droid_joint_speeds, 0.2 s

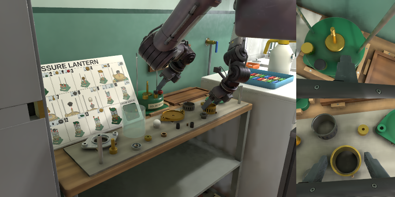R joints 78 25 -145 116 -22 -68 -19, 344 -137 43, 59 -2 -81, -3 -100 0, 72. L joints 41 11 -71 78 -27 -79 -68, 547 -10 106, 57 19 -80, 32 -95 0, 0. Torso joints 835. Base. Camera -242 740 433, 72 -61 -33, -65 -76 0

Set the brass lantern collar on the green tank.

[-0.03, -0.05, -0.03, -0.06, 0.05, 0.01, 0.00, 0.34, 0.00, -0.01, 0.01, 0.00, 0.00, -0.01, 0.00, 1.00, -0.001, 0.000, 0.000, 0.00]
